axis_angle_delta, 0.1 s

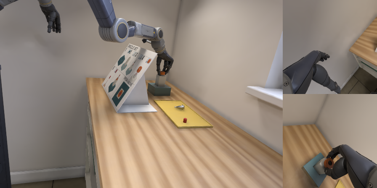R 674 -339 969, 0 1 -100, 92 -40 0, 29, tips 14 24 124, 24 67 125, 7 69 125, -9 40 59, -21 40 54. L 387 200 1131, 0 -1 -100, -91 -42 0, 96, tips 15 12 123, 21 -106 124, 4 -106 125, -13 -107 122, -28 -104 102. Base. Camera -421 -699 1184, 88 38 -30, 43 -90 12

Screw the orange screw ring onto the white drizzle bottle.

right position: 0.1 0.0 0.0; rotation: -0.02 0.02 -1.00 21.6; gripper: 1.4; thumb: 0.3 1.3 -0.3; index: -0.1 -0.7 -0.2; middle: 0.0 -0.7 -0.2; ring: -0.1 0.1 -0.2; little: 0.0 0.1 -0.2
left position: 0.0 -0.1 0.0
base: 0.0 0.0 0.0
